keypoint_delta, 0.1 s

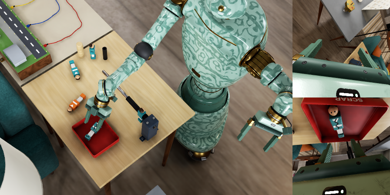R -174 1597 742, -33 82 -47, 82 0 -57, 56. L 463 1292 538, -43 77 -47, -90 -38 20, 110. Base. Camera 1688, 4 87 49, 100 -5 0

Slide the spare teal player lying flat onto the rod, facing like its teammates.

R500500500 L500500500 B500500500
